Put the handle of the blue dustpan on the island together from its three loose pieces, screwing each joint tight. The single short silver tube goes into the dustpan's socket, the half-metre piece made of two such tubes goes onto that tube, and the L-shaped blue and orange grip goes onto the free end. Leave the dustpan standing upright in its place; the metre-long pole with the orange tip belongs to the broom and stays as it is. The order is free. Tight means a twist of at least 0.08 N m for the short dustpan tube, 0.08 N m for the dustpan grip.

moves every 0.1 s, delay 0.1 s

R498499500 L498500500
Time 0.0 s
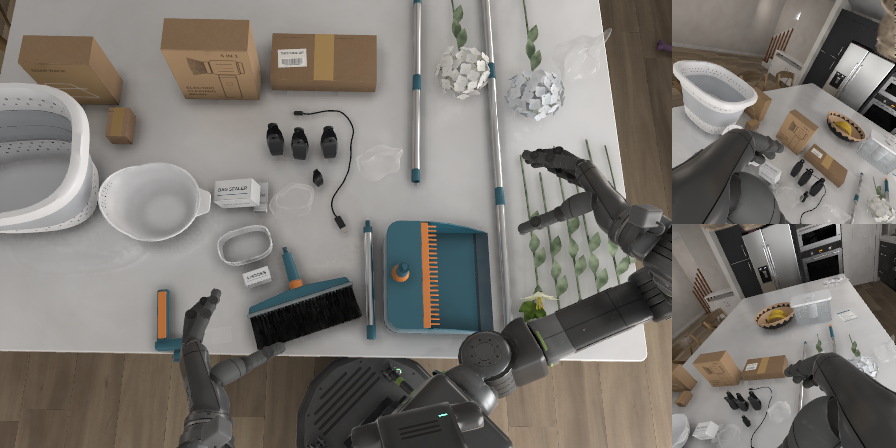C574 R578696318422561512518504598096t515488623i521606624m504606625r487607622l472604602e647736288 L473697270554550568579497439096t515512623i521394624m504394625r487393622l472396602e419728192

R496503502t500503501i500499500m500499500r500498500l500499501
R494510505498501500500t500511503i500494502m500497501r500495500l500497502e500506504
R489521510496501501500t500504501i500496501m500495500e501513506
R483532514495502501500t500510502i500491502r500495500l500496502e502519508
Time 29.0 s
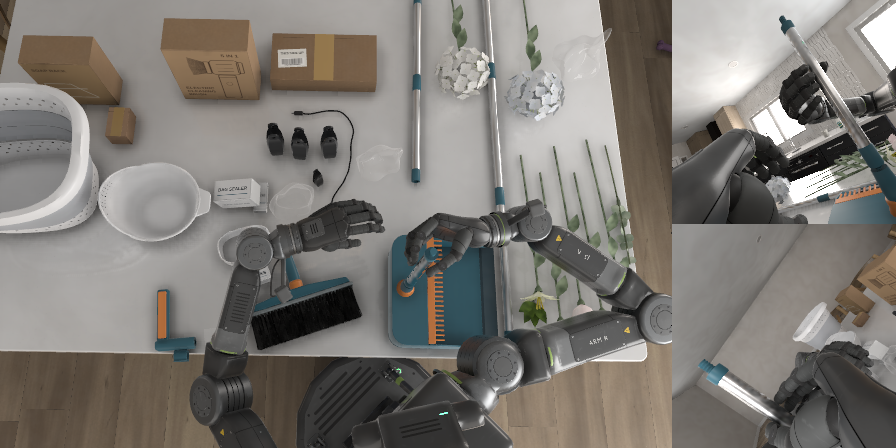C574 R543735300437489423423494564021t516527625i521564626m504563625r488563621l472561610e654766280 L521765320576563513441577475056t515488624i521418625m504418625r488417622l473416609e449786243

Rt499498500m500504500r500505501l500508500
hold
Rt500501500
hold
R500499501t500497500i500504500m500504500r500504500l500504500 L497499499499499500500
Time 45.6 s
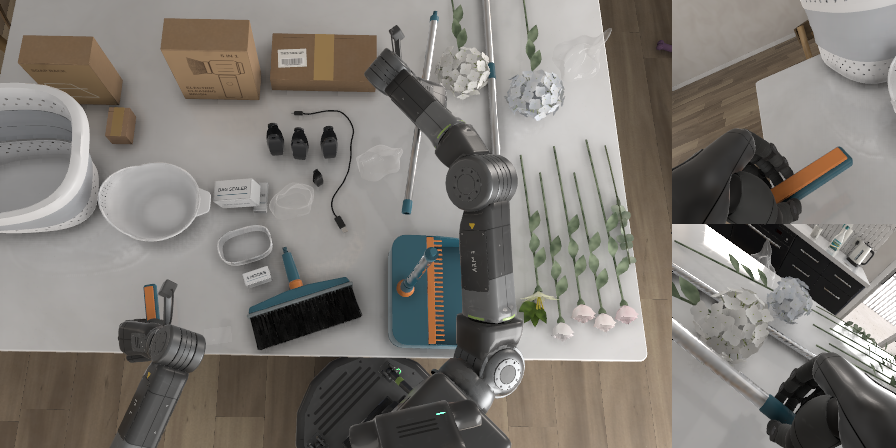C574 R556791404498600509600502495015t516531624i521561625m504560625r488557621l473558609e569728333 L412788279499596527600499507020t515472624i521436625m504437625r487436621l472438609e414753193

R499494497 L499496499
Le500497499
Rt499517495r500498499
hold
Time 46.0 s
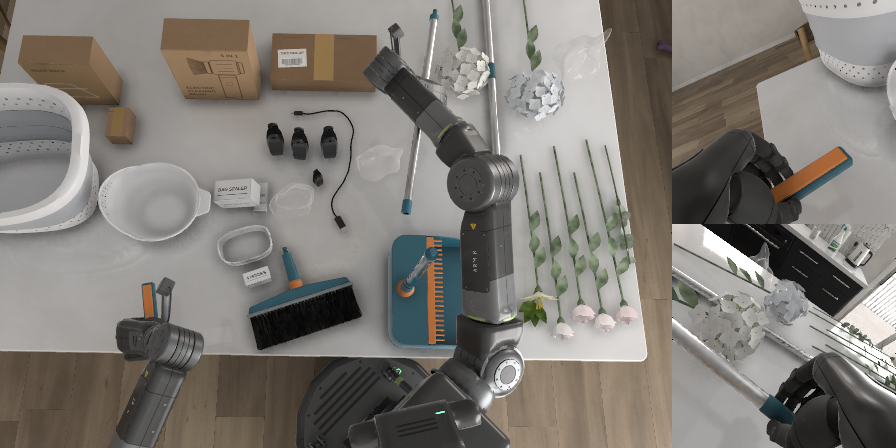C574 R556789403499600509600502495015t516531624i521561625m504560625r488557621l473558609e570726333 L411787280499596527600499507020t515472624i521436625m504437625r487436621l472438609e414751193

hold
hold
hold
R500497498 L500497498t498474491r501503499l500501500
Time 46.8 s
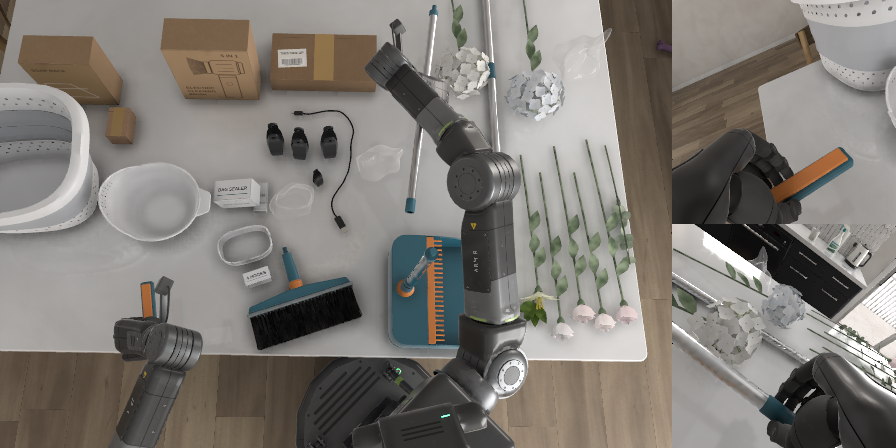C574 R556784403499600509600502495015t515530624i521561625m504560625r488558621l473558609e569722332 L412782279499596527600500507021t515472624i521437625m504438625r488436621l472438609e414753194

R500468499501500500500e494477496 L500470499e506496506
R500470499e497480498 L500472499e506495506
R500475499e499483499 L500477499e505493505
R500478499e499484500 L500479499500500500500e505492504
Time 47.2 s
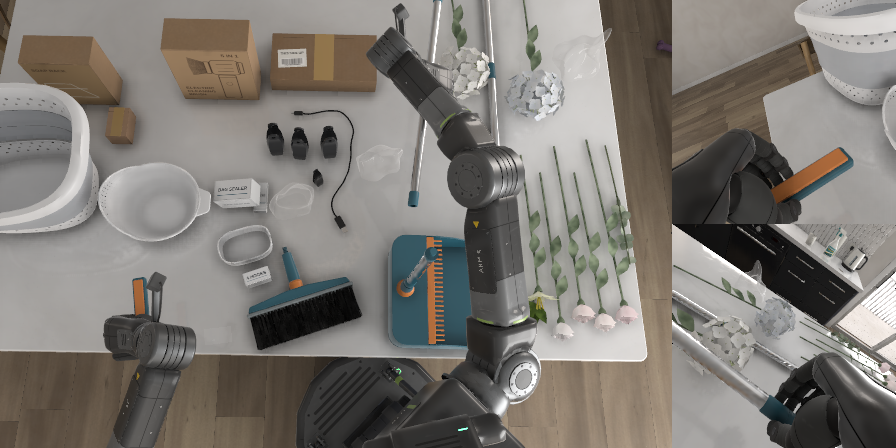C574 R556771403498600510600502495015t515530624i521561625m504560625r488558621l473558609e567710330 L412769279498596528600500507021t515472624i521437625m504438625r488436621l472438609e417750196

R500478498e499484500 L500478499e505492505
R500478498500500500500e498484500 L500479499e505493506
R500481498e498485500 L500482498e506496506
R500482498e498485501 L500483499e507499506
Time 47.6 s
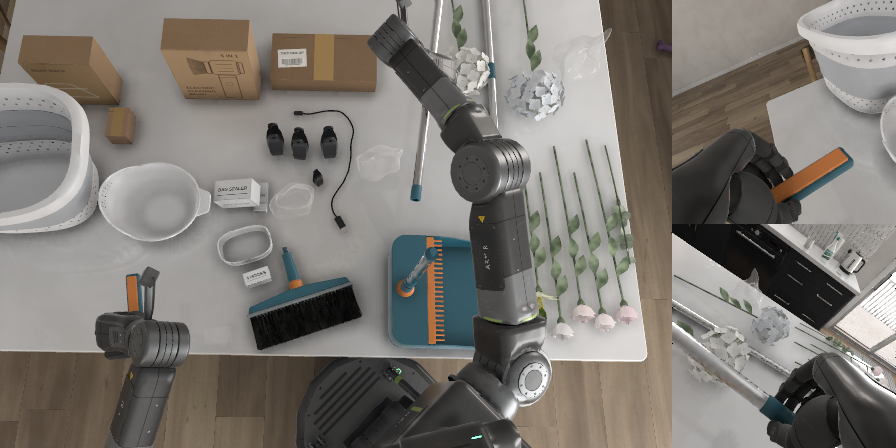C574 R556764403498600509600502495015t515530624i521561625m504560625r488558621l473558609e567705330 L411762279498596527600500507021t515472624i521437625m504438625r488436621l472438609e419748198

R500486499e499487501 L500487499500500500500e508502507
Le507509506
Lt499473490i500515495m501507497l501502499
R500499497
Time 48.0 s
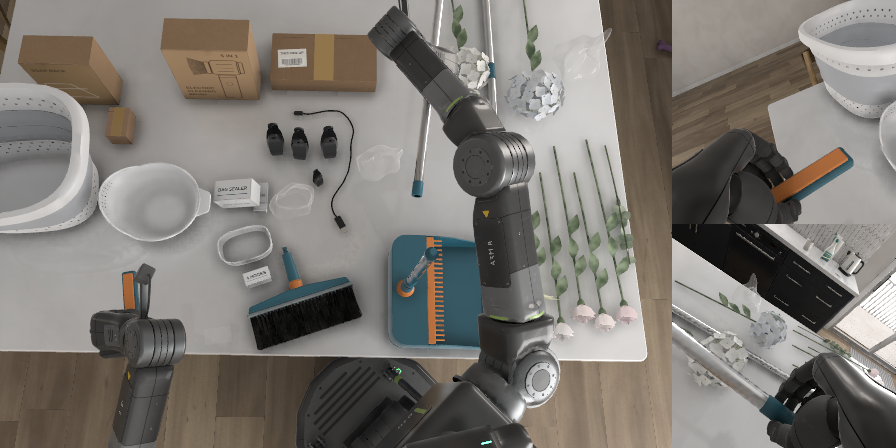C574 R556760404498600509600502495015t515530624i521561625m504560625r488558621l473558609e567699330 L411758280499596527600500507021t515472624i521437625m504438625r488436621l472438609e422749200

hold
hold
hold
hold
hold
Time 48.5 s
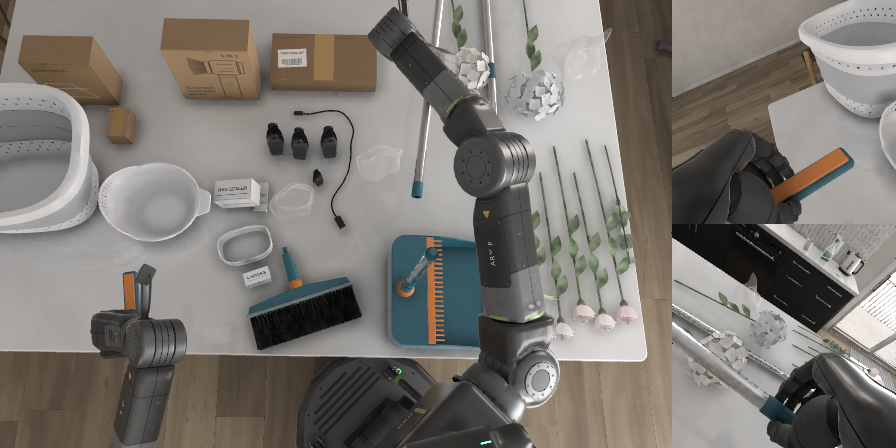C574 R556760403498600509600502495015t515530624i521561625m504560625r488558621l473558609e567699330 L412758279498596527600500507021t515473624i521437625m504438625r488436621l472438609e422749200

L503492498500500501500e498491501
L507484498499500503500e495476501
L513471498499500507500e492455499
L518461498499500510500e493438499
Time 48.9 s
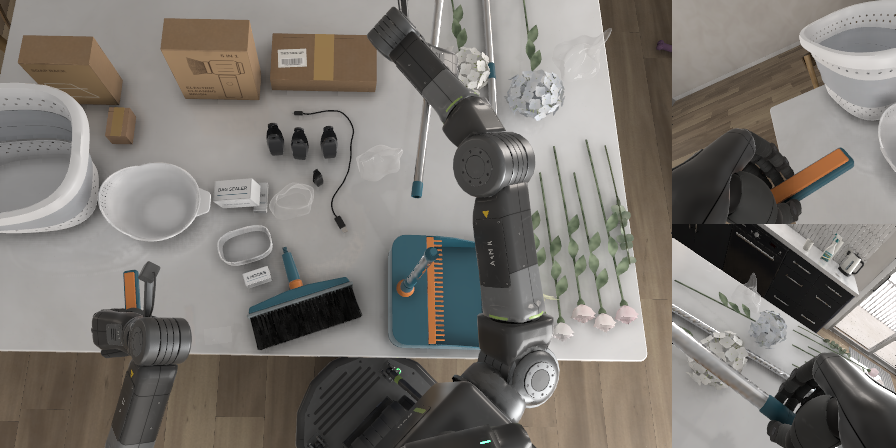C574 R556760403499600509600502495015t515530624i521561625m504560625r488558621l473558609e567699330 L413754280495596526600503507021t515473624i522437625m504438625r488436621l472438609e421745200

L521453497498500512500t500473490m500506498l501501500e499429502
R500497498 L523451497498500512500e507426504
R496492496501498500500 L524449498498500512500e514426503
R491486492503495500500 L524449497498500513500e521431504
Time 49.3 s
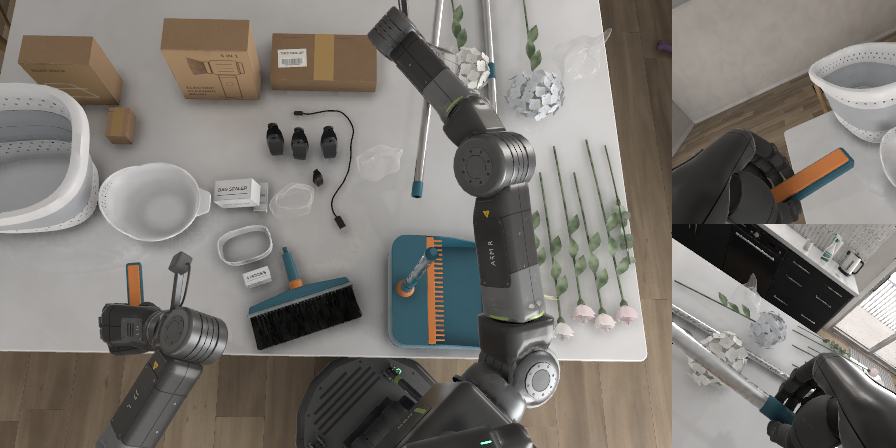C574 R556759403498600509600502495015t515530624i521561625m504560625r488558621l473558609e567699330 L422734279478594524597521507021t515472624i522437625m504437625r488436621l473437609e420716201

R483473486507492499500 L523448497498500513500e526437504
R476464480509489499500e514468486 L523448497498500513500e530442503
R472459476510486500500e521473487 L523449496498501513500e533447502
R471458475511485501500e524480489 L523450497498501513500e535453501
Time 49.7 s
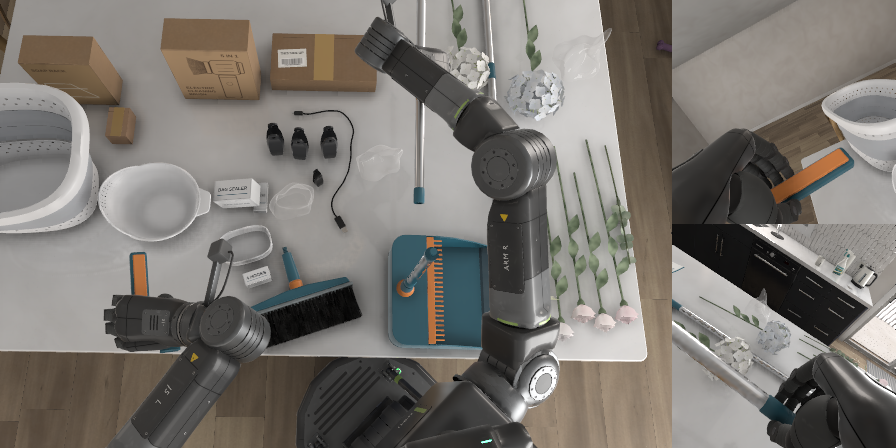C574 R546746396497598521599501512015t515530624i521561625m504560625r488558621l473558609e573686324 L432710278457588521590543505021t515472624i522437625m504437625r488436621l473437609e435683202

R472459475511485501500e523486491 L524451498498500513500e539455499
R472460475511485502500e519486491 L524451499498500512500e545455496
R472461473511485503500e517489491 L523450499498500513500e550456491
R472462472511485503500e515489490 L522450497498500513500t501473491e548465491
